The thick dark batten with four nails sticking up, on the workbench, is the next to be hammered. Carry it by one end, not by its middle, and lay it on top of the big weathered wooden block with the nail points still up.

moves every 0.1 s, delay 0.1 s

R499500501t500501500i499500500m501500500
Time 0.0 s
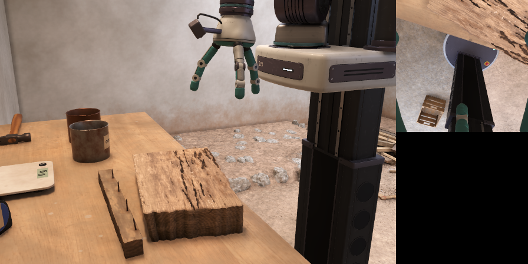C516 R513529421493599490485508598119t500431623i559534623m441534623e537426453

R496500501497495503500t500512500i490494500m510494500
R492502501493488508500
R486503501490480513500t500511499i491495499m509495499
R482505501490475518500t500507499i497498499m503498499
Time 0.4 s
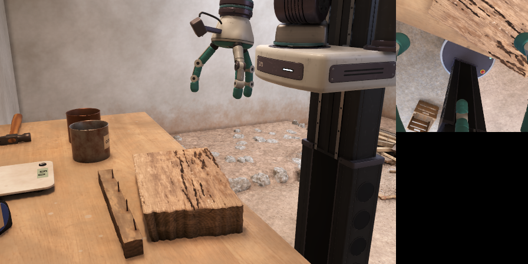C516 R510529421485597482470513594100t500443623i549528623m451528623e537425454

R479505502492471521500t500505500i497498500m503498500
R477506502495470523500t500499501i494496501m506496501
R476507503499470524500t500512502i475486499m525486499
R475507504502471525500t500501500i498499500m502499500
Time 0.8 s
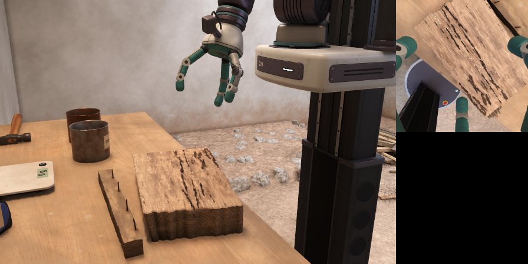C516 R502531420469589467436507577091t500446624i545526624m455526624e534426454

R474507505506471525500t500505500i495497500m505497500
R474507506509471524500t500495498i511506499m489506499
R474508506513472523500t500497499i507504499m493504499
R474508507515472522500
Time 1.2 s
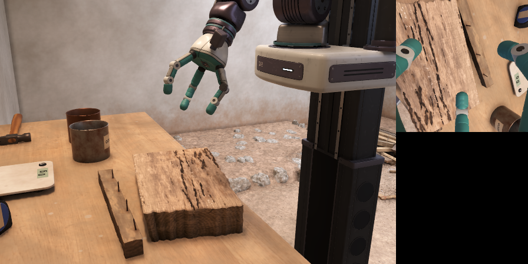C516 R492534421456580460414476545081t500450623i540523624m460523624e526432451

R473509508518472520500
R473509510520472518500
R474509511521473517500
R474509512522473517500
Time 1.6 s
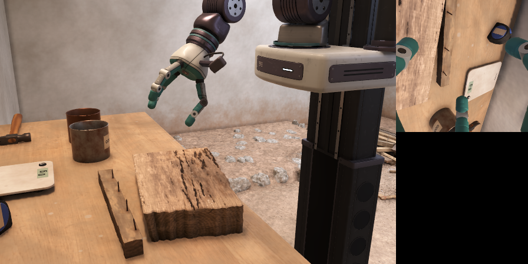C516 R482538424450578462415447501089t500448623i544526623m456526623e519437451

R474510513522472516500
R474511514523472515500
R475512515523473515500
R475512516523473514500
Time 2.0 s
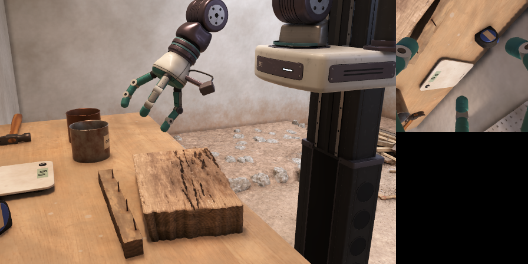C516 R472542428447578467437438454089t500448623i544526623m456526623e513441453

R476513517524472512500
R476514518525472510500
R476515519525472508500
R476516519525472505500
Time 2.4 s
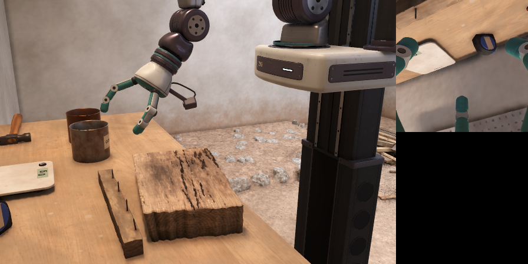C516 R461549435446580474475456414089t500448623i544526623m456526623e505448456

R477518519526471501500
R477519520525471497500
R479520519523473493500
R482521517519476489500
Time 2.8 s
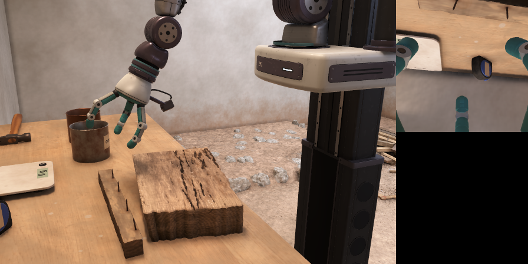C516 R452557442458589484511488401089t500448623i544526623m456526623e499454460

R486519514515481487500
R490516510511486487500
R495510507506492490500
R499504504503497495500
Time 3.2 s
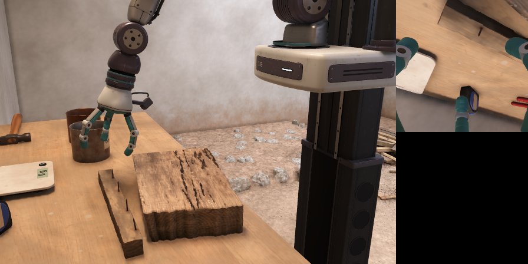C516 R448563446476597492531500405089t500448623i544526623m456526623e495462461

hold
hold
hold
hold
hold
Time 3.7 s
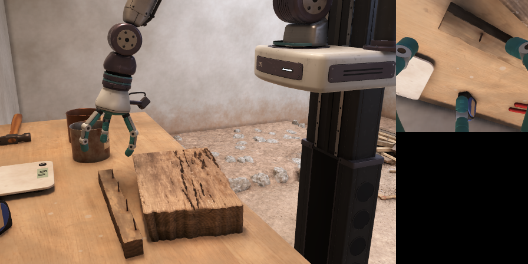C516 R448564446477597493531500405089t500448623i544526623m456526623e494463461

R501499502
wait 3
R499503501501501496500
R497507500502503492500
R496513500503505489500
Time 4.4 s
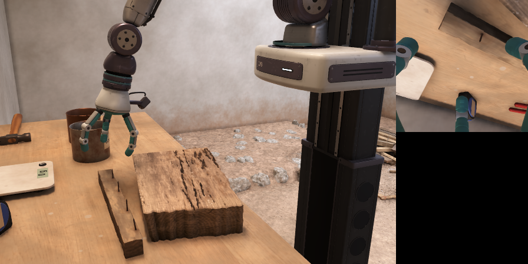C516 R448564446480598494530500405089t500448623i544526623m456526623e493465461

R495517499503505488500
R497522500503504490500
R498526500502503493500
R500526501501502497500
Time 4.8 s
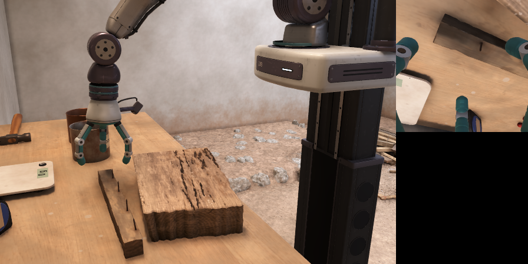C516 R447572446495600498524500403089t500448623i544526623m456526623e490479460

R500524501
R501519501
R501514501
R500507501
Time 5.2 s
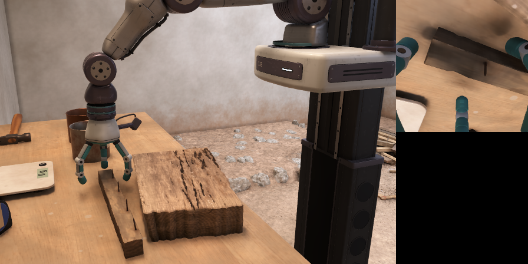C516 R447581446497600499523500403089t500448623i544526623m456526623e490487460

R500503502500500500500
hold
Rt500507500i495497500m505497500
R501499501
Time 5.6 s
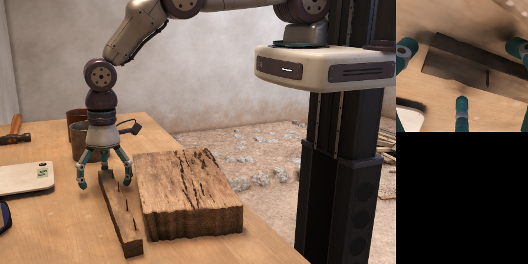C516 R447582446497600499523500403089t500448623i544526623m456526623e490488460

hold
Rt500502500i495497500m505497500
Ri495497500m505497500
hold
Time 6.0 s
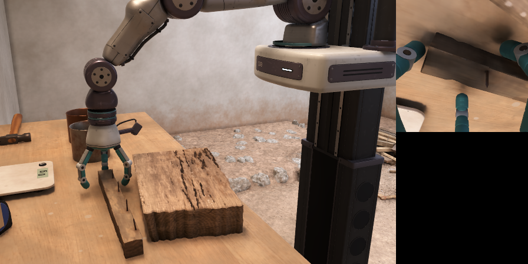C516 R447582446497600499523500403077t500455623i539523623m461523623e490488460

Rt500502500i495497500m505497500
Rt500503500i496497500m504497500
Rt500504500i496497500m504497500
Rt500499500i496498500m504498500
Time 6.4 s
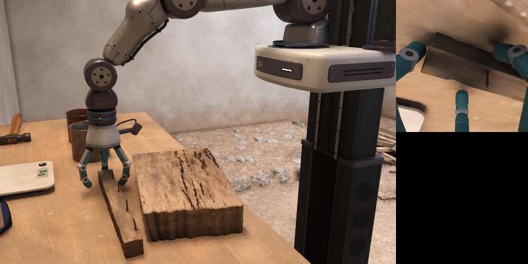C516 R447582446497600499523500403067t500456623i533519623m467519623e490488460

Rt500499500i496498500m504498500
Ri496498500m504498500
Ri496498500m504498500
Ri496498500m504498500
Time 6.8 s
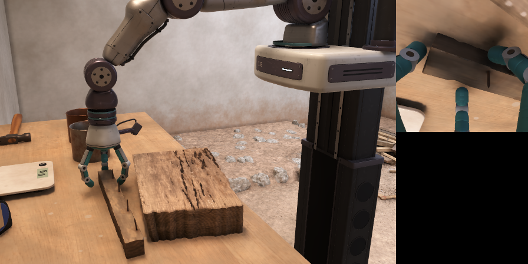C516 R447582446497600499523500403061t500456623i529517623m471517623e490488460

Ri496498500m504498500
Ri496498500m504498500
Ri496498500m504498500
Ri496498500m504498500
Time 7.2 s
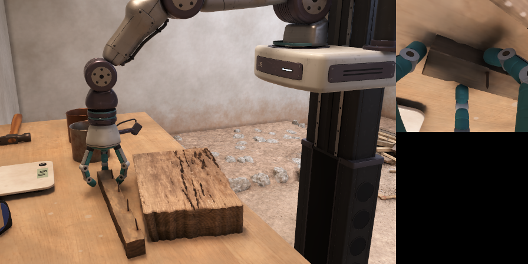C516 R447582446497600499523500403055t500456623i526515623m475514623e490488460

Ri496498500m504498500
Ri496497500m504498500
Ri499500500m504498500
Ri501500500m504498500
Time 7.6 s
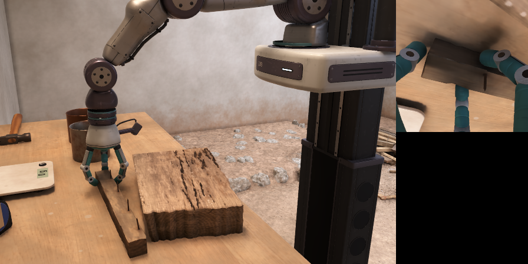C516 R447582446497600499523500403049t500456623i523513623m480512623e490488460

Rt500508499i490494496m509495496
Rt500524495i473485485m525486485
Rt500537487i462478469m536479469
Rt500537486i461478466m538478465
Rt500531488m539478463
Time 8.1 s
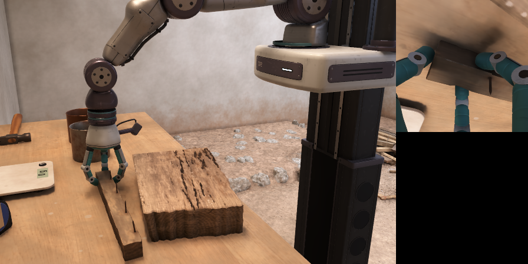C516 R447582446497600499523500403036t500469621i518511622m480511622e490488460

Rt500524490
Rt500521491i463480466m538479466
Ri462480466m538479466
Ri462481466m539479465
Ri462481466m539480465
R500495501i462482466m539480465
R500489501i461482466m539480465
R501481501i461483466m540480465
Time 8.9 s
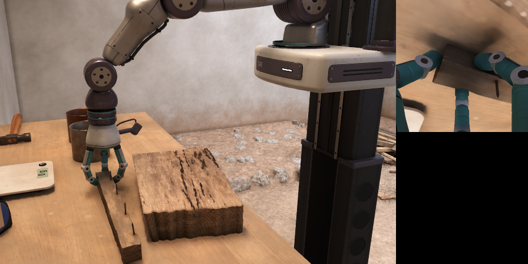C516 R447581446497600499523500403035t500472621i518511622m480511622e490487460

R502475502i461483466m540481465
R501468502t500520492i461484466m540481465
R502462502500500499500i461484466m540481465
R503458502t500518494i460484465m541481464
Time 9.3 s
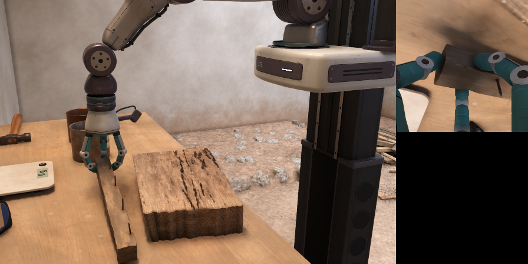C516 R447571446497600499523500403033t500474620i518510622m480511623e491476460

R505458502500500498500t500516494i460484465m541481463
R506463503501500498500i460485464m541481463
R506470503501500498500t500516494i460485464m541482463
R504479503t500515495i459485464m541482464
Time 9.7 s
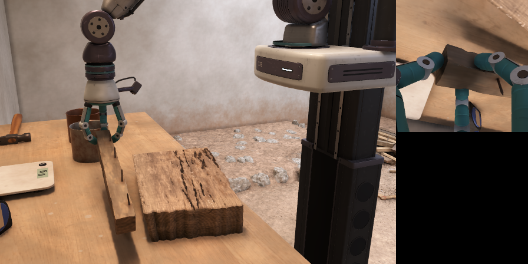C516 R448557446499600500523500403033t500474620i518510622m480511623e493466461

R502490502500500499500i459485464m541482464
Ri459486464m541482464
Rt500514496i459486464m541483464
R501499501i459486463m541483463
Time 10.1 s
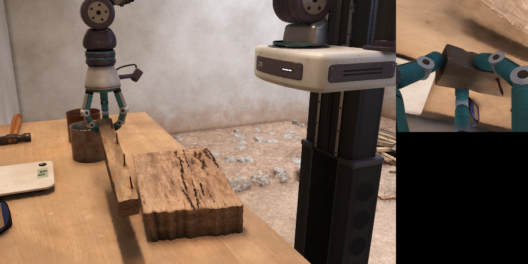C516 R449552447500600500523500403033t500474620i518510622m480511623e494463461

R503498502t500513496i459486463m541483463
R511496507499501500500i458486463m541483463
R521494514499502500500i458487463m541483463
R533493521499503500500t500512496i458487463m542484463
